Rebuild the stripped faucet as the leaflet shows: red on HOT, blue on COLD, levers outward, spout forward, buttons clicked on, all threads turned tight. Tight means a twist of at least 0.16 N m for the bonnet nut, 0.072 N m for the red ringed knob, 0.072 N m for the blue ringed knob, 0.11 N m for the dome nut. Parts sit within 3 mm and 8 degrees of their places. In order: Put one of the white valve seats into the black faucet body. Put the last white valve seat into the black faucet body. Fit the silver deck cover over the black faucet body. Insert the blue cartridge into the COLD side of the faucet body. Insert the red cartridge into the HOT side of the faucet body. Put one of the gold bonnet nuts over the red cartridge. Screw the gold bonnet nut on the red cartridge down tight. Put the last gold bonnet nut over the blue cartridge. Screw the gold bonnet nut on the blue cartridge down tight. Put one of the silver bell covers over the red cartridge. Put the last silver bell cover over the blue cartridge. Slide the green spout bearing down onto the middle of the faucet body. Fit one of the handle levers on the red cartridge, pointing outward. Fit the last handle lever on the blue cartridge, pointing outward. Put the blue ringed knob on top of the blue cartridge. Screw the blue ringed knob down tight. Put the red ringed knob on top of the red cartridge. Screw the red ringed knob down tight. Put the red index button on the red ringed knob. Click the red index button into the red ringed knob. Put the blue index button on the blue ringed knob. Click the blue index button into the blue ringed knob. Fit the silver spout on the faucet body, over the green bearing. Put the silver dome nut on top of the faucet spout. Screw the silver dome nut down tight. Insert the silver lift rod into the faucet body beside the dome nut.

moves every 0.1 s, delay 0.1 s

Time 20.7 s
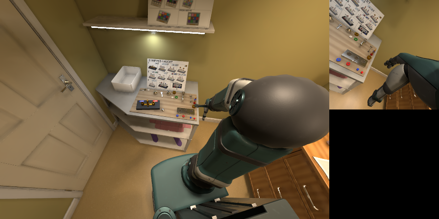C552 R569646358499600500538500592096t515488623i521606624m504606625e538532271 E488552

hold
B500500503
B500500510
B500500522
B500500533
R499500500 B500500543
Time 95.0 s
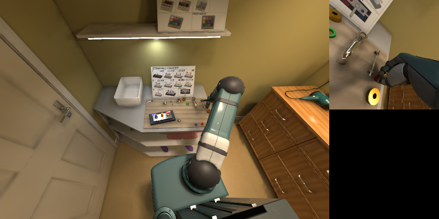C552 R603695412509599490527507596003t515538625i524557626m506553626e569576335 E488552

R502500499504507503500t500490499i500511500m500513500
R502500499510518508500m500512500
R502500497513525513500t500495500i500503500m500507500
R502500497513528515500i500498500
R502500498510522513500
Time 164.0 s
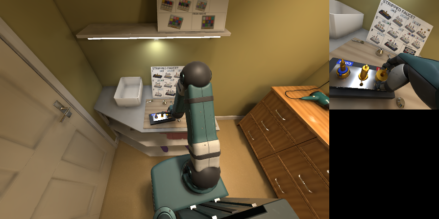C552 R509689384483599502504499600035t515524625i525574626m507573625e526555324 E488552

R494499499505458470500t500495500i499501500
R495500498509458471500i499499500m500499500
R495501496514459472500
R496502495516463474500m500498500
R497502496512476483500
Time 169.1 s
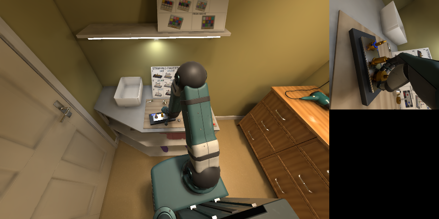C552 R509689383526594521439500579032t515527625i524573625m506575625e523555324 E488552

R505499503487545531500t501508498i499495500m500496499
R506500501492547533500t501507498i499496499
R506501499498547535500t501508498i499495499m500497499
R507502498504545537500t502509497m500497499
R507503496511541539500t502510497i499493499m500496499
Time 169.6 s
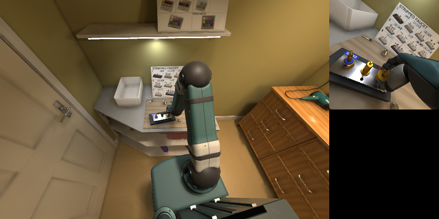C552 R509689383474596506516499599029t514529624i524573625m506573625e527556326 E488552

R506504495516535539500t502512497m500496499
R505502496512521526500t501514496i499491498m500496499
R503501499505508510500t502514496
Rt502515496m500496499
R501500500500500500500
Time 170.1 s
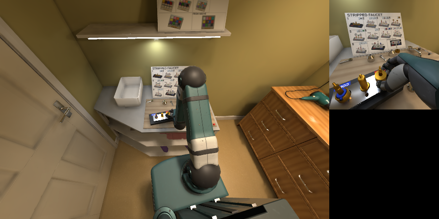C552 R510689383443573538555500584028t514529624i524572625m506571624e527565333 E488552

R500500501499498497500t502511497i499493499m500497500
R498498503493489485500t501504499i500498500m500499500
R497497505486477472500t500499500i500501500m500501500
R496496505487468465500t499497500i500503500m500504500
R495497504491464466500t499497500i500504500m500504500
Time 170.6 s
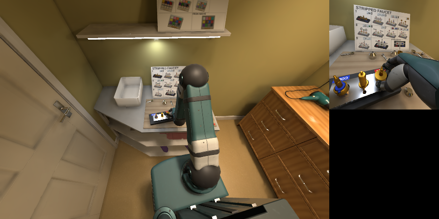C552 R510689383455586522541499591030t515527624i524573626m507571624e527559329 E488552

R494498503496461468500
R494498501500460470500t500495500i500499500m500499500
R494499499504459471500
R494500497508460472500m500499501
R495501496514460473500t501498500
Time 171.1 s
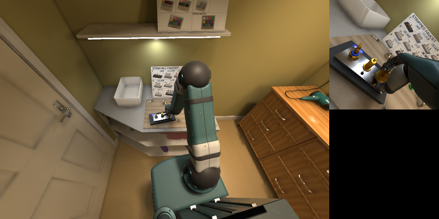C552 R509689384510599505464499593038t514521624i524575626m507574624e524554323 E488552

R496502495517464475500
R498502496511478484500
R499501499504492494500
R500500500
hold
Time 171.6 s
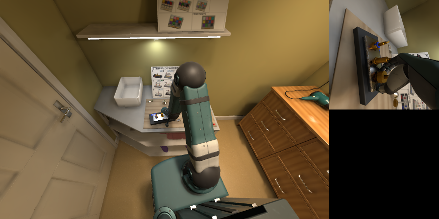C552 R509689383531590531429500571040t515520624i524574625m507575625e522555324 E488552

Ri499500500
hold
R501500500
hold
hold
Ri501500500
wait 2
R501500500500501501500t500504500i500495500
R501500500499502501500
R501500500498502502500t500504500i500498500
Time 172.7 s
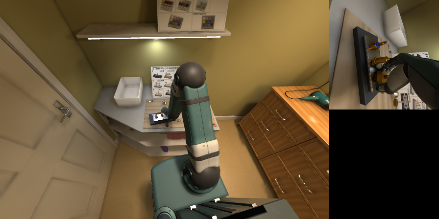C552 R509689383531590530430500572036t515523624i524573626m507575625e522555324 E488552

R501500500498503502500t500504500i499500500
R501499501497505503500
R501499501495509506500t500503500
R503499503490522516500t500503500i500499500
R505499504486537525500t500503500
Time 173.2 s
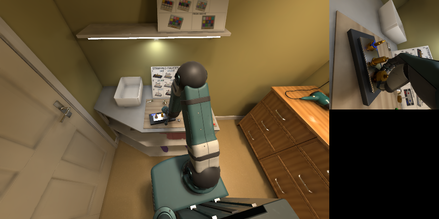C552 R509689383526594521439499579032t516527624i523574626m507575625e522555324 E488552

R506499503487545531500t499500500
R506500501492547533500t500504499i500495499m500497499
R506501499499546535500t501510497i499492498m500494498
R507502498504545537500t502514496i499490498m500493498
R506503496511541540500
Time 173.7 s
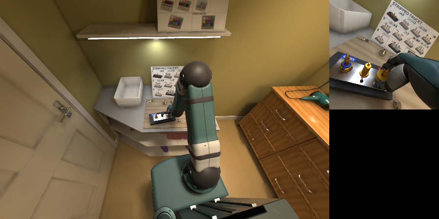C552 R510689383468594510525498597029t515529624i524572625m507572624e527556326 E488552

R505504495516535539500i499491498
R504502496512521526500t502512497m499496500
Rt502514496m499496499
R501500500t503514496
Rm500496499
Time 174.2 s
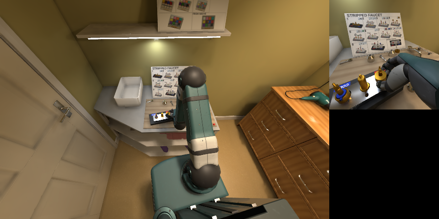C552 R510689383443573538555500583028t514528624i524572625m506571624e527565334 E488552

R501500500
hold
hold
R499499503493489485500t501507498i499496499m500498499
R498497506486476471500t499500500i499500500m499500500
R496496506486468465500t499498500i500503500m500503500
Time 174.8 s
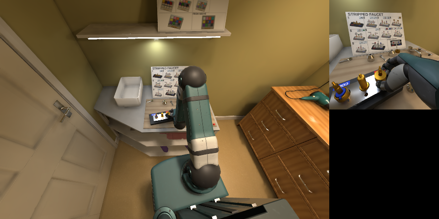C552 R510689383447579532550498586029t515528624i524572625m507570624e527563332 E488552

R495497504490464466500t499497500i501505500m500505500
R495497503495461468500m500503500
R495498501500460469500i500501500m500499500
R494499499505459471500t500496500i499498500m500499501
R494500497509459472500m500500501
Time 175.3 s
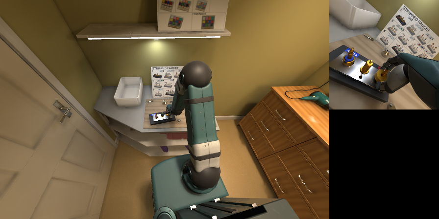C552 R510689384496600501487499599036t514524624i525576625m506574624e526555324 E488552

R495501496513460473500t501496500m500501501
R496502495516464475500
R497502496512478484500
R499501498505492494500
R500500500
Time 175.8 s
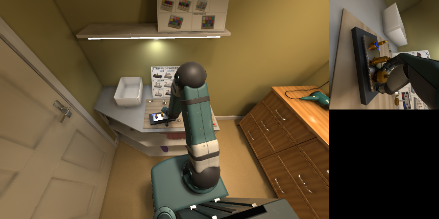C552 R509689383531590530430500572040t515520624i524575625m506574625e522556324 E488552

hold
hold
R501500500499501501500t500505500i500495500
R501499500498502502500
R500499500498503502500i500501500
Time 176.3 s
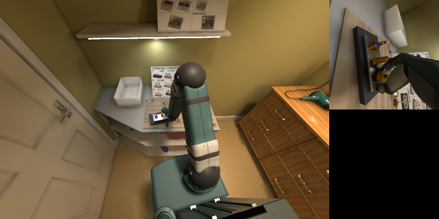C552 R509689383531590530430500572038t515522624i524574626m506574625e522556324 E488552

R501500500498503502500t500504500i500501500
R501500501497504503500
R501499502495508506500t500503500
R503499503490522515500t500503500
R504499504486536525500t500503500
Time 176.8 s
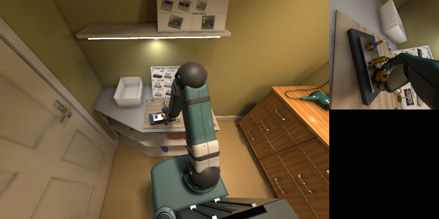C552 R509689383526594521439500579033t515527624i524575626m506574625e523555324 E488552

R505499503488543530500t500503500
R506499502492545531500t500502500i500497500m500498500
R506500500498545533500t501508498i499494499m500496499
R505502498503543535500t501513496i499492498m500493498
R505503496510540537500t502514495i499492498
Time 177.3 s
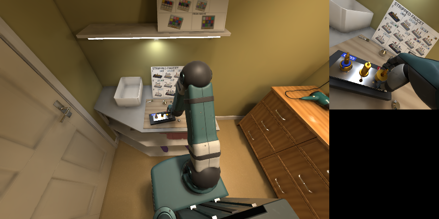C552 R510689384470595508521499598029t514529624i524573625m506572625e527556326 E488552

R505504496514535537500t503515496i499491499m500494499
R504503497510521525500i499492499
R502501499504508510500
R501500501
R501500501
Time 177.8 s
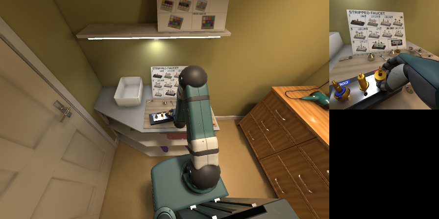C552 R510689383446577534553500585028t513528624i524572626m507570624e527563332 E488552

R500500501499498497500t503512497i499494498m500497499
R498499503494488485500t501504499i500498500m500499500
R497498505488477473500t500499500i500501500m500502500
R496497505488469468500t499497500i500504501m500504501
R495497504492464468500t499496500i500505500m500505500
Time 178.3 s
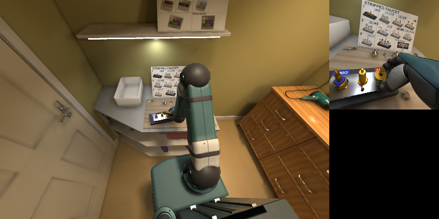C552 R510689384467594510526499596032t514526624i524574626m507572624e527557327 E488552

R494498502497462469500m500502500
R494498500501461471500t500496500i500500499m500499500
R495499499505461473500t501496500i500498500m500499501
R495500498509461473500
R495502496513461474500t501498500m500501500
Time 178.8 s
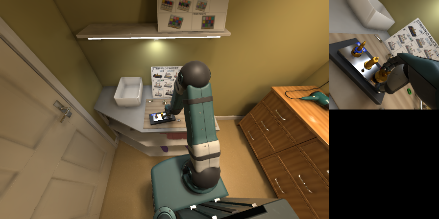C552 R510689384511599506464499593039t514521624i524576626m507573625e525554324 E488552

R496502495516465476500
R497501496511478485500
hold
R500501500501499499500
R500501500500500500500i500499499
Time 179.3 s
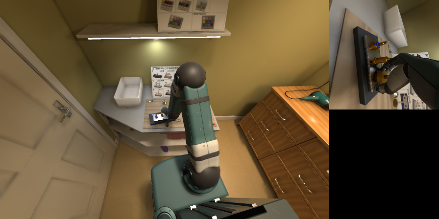C552 R509689383531590531429500571040t515520624i524575626m507575625e522556324 E488552

R501500500
hold
Rt500505500i500496500m500495500
R500500500499501501500i500501500m500500501
R500500500499502502500m500501500
R501500500498503502500t500504500
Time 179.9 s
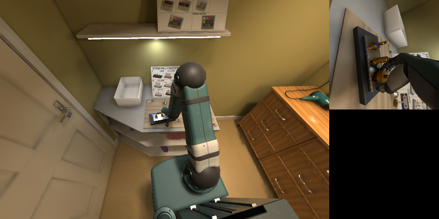C552 R509689383531590530430500571036t515523624i524574625m507574626e522555324 E488552

R501500501498503502500t500504500
R501499501497504503500
R501499501496508506500t500503500
R502499503491521515500t500504500
R504499504486534524500t500501500m500499500
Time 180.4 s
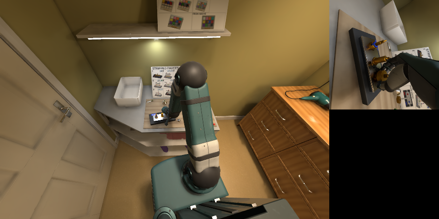C552 R509689383528593524436500577033t515528624i524575625m507575625e522555324 E488552

R505499504487541529500t501506498i499497500m500496499
R505500502492543530500t502511497i499494500m500494499
R505500500497543532500t502514495i499493499m500493498
R505501499502542534500t503513496
R505502497508540536500t503514496i500493499m499494499
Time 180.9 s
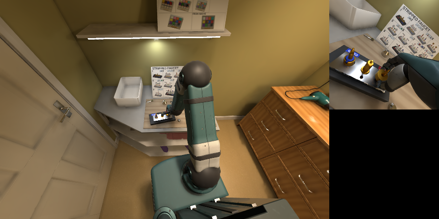C552 R509689384484599502503499600028t514530624i524574625m507572625e526555325 E488552

R505503496511534535500t503515496
R504502498509521523500
R502501500504508509500i499494499m500495499
R502501501
hold
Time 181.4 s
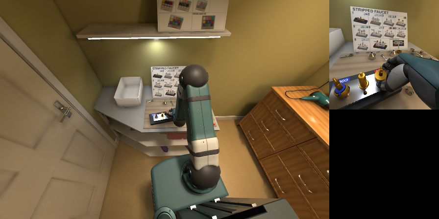C552 R510689383448580530549499587028t513529624i524572625m506571624e527561331 E488552

R500500501499498497500t503512497i499496499m500497499
R498499503493485483500t501504499i500499500m500499500
R496498506488470468500t499499500i500501500m500501500
R495497505490460462500t499497500i500503500m500504500
R494498503495455462500t499497500i500504500m500505500
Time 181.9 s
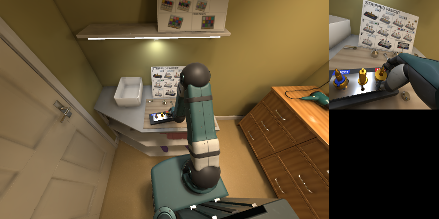C552 R510689384469595509523498597031t514526624i524574625m506571624e527556326 E488552

R493498500502452464500m500502500
R493499498508452466500t500495500i500499500m500499500
R494501496514454468500t501495500m500499501
R495502495517458471500
R497501496512474481500
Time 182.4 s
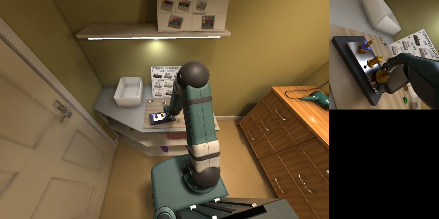C552 R509689384521597515448498585038t514522624i524575625m506574625e523555324 E488552

R499500498505490493500
hold
Ri500499500
hold
Rm500499499
Rt501505500i500495500m500499500
R500500500499501501500
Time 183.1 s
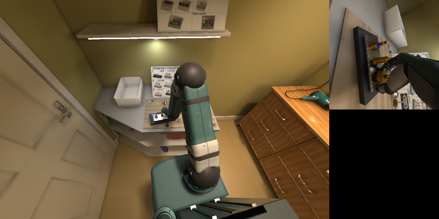C552 R509689383531590531430500571040t515520624i524575625m507574625e522556324 E488552

R501500500498502501500i499500500
R501500500498503502500t500503500i500501500
R501500500498503502500t500503500
R501500501497504503500t500503500
R501500501496508506500t500503500
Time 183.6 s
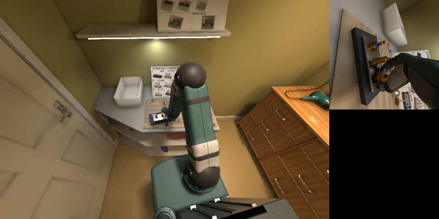C552 R509689383530592527433500574033t515526624i524574626m507574626e522555324 E488552

R503499503491521515500t500503500
R504499504486534523500t500501499i499497499m500498499
R505499503487541528500t501507498i499494499m500495498
R506500502492544530500t501512497i499492499m500492498
R506500500497544532500t501513496i499492498
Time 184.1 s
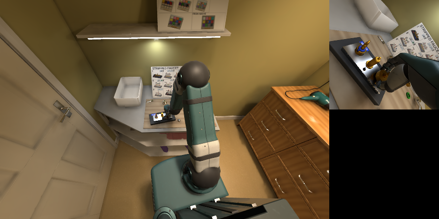C552 R509689384501600501479499598030t515529624i524573625m507573625e526555324 E488552

R507501498502543534500
R507502497508540536500t501513496i499492498
R506503496512534535500
R504502497509521523500i499492499
hold
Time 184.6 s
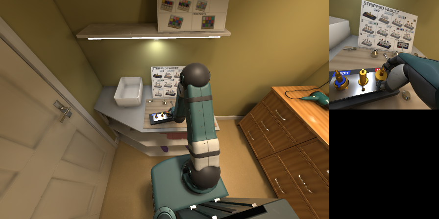C552 R510689383450582527547499588028t514529623i524572625m507571625e527561331 E488552

hold
R501500500500500500500t504514497m499495499
hold
hold
hold
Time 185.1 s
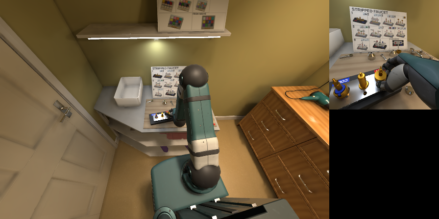C552 R510689383448580530550499587028t515528624i524572625m507570625e527562331 E488552

R498499503493485483500t502511497i499494499m500497499
R496498505488468467500t501504499i500498500m500499500
R494497505490459461500t499499500i500501500m500502500
R493498503495455462500t499497500i500503500m500504500
R492499500502453465500t499496500i500504500m500505500
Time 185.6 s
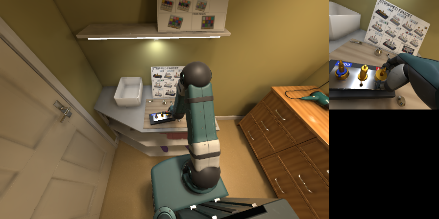C552 R510689384475597506515498599030t516527624i524573626m507571625e527556326 E488552

R493499498508452466500
R494500496514453468500i500499500
R495502495517458471500t500496500m500498500
R497502496512474482500t500496500m500498500
R499501498505490493500
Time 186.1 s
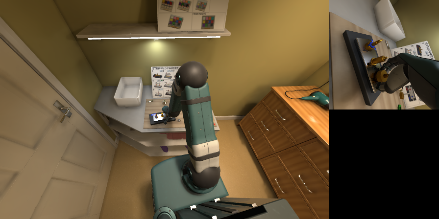C552 R509689383530591528432500573038t515522624i524575626m507575625e522555324 E488552

hold
Ri500499500
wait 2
R501500500499501501500t500504500i500494500m500501501
R501500500498503502500i500495500
R501500501498503502500t500504500i500499500
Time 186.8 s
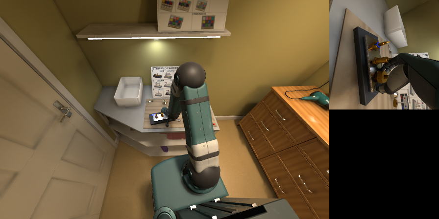C552 R509689383531590530430500571037t515522624i524573626m507575625e522555324 E488552

R502500500498503502500t500504500
R502500501497504503500
R502500502495508506500t500503500
R503500503491520514500t500503500
R504499504487533523500t500503500
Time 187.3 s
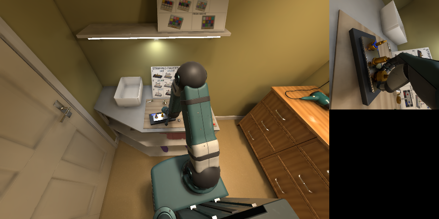C552 R509689383528593523436500577033t515527624i524574626m507575626e522555324 E488552

R505499503488540528500t500503500
R506499502491542529500t500500499i500498499m500498499
R506500500496542530500t501506498i499494499m500495498
R506501499501541532500t502512497i499491499m499493498
R506502497506539533500t502515496m499493498
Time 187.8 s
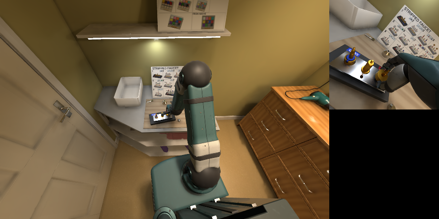C552 R510689384480598503508499600030t515528624i524573625m507573625e527556325 E488552

R506503496510534533500i499492498m500495499
R505502497508521522500i499491498
R503501499503508509500
hold
hold
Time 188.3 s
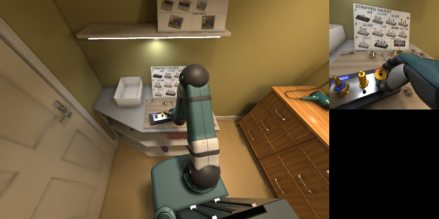C552 R510689383451583526547499588028t515529624i524573626m507571624e527560330 E488552

Rt501511497i499493499m500497500
Rt500504499i500498500m500499500
Rt500499500i500501500m500501500
Rt500497500i500503500m500504500
Rt500497500i500504500m500505500
Rm500504500
R499500500i500499500
Ri500499500
hold
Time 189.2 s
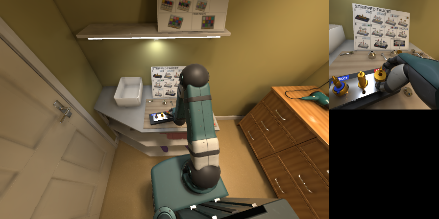C552 R510689383451583526547500589036t515524624i525576626m507575624e527560330 E488552

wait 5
R497499503495485484500
R495498505490468468500
R494497505492459463500t500497500m500500501
R495497503497457465500t500496500i499499500m500498501
R495498500503456467500t500496500
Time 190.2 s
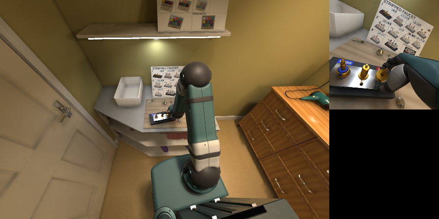C552 R510689384478598504511498599037t515524624i525576626m507575624e526556325 E488552

R494499498508455468500m499499500
R494501496514455469500m499500500
R496502495517460471500
R498502496512475482500
hold
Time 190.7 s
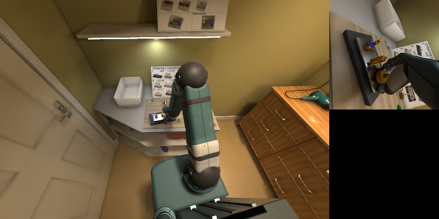C552 R509689384530591528432500573040t515520624i523575626m506574625e522556324 E488552

hold
R500501500500500500500i501499499
Rm501500500
hold
Rt500504500i500496500m500496500
R500500500499501501500
R500500500498502501500t500504500m500501500
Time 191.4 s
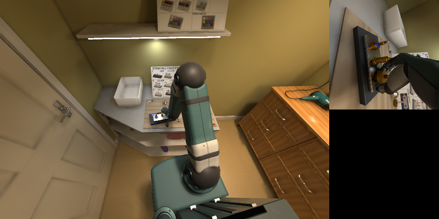C552 R509689384531590531430500571035t515523624i524573625m506573625e522556324 E488552

R501500500498502502500t500503500i500502500m500501500
R501500500498503502500t500503500i500502500
R501500501497505503500t500503500
R501500502495508506500t500503500
R503499503491520514500t500503500
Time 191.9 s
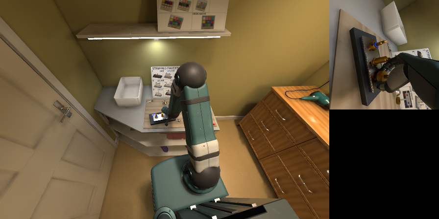C552 R509689384529592525435500576033t515526624i524574625m507574625e522555324 E488552

R504499504487533522500t500498500
R505499504488540528500t500504499i500497500m500497499
R505499502491542529500t501509498i499494500m500495499
R505500500496542530500t501515496i499492499m500493498
R506501499501541532500
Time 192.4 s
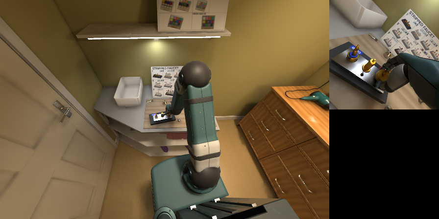C552 R509689384492600500492499600030t515528624i524573626m506572625e525555324 E488552

R506502497506539534500t502514496i499492498m500493498
R506503496510534533500
R505502498508521522500
R503501499503508509500m500495499
hold
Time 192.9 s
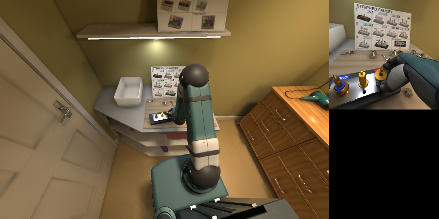C552 R510689383451583526546499589028t514528624i524572625m507570624e527560330 E488552

hold
R498499503494485484500t502511497i499495499m499497499
R496498505490469468500t501504499i500498500m500499500
R494497504492459463500t499499500i500501500m500501500
R494498502496456464500t499497500i500503500m501504500
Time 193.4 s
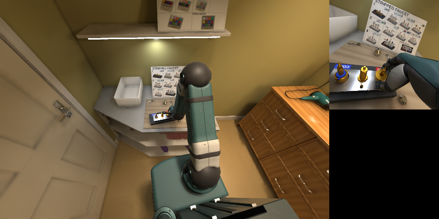C552 R510689384478597505512498599030t515527624i524573625m507570624e526556326 E488552

R493499500502454466500t499497500i500503500m500504500
R493500498508454468500
R494501496514456469500i500499500m500501500
R495502495517460472500t500496500m500499500
R497501496512475482500
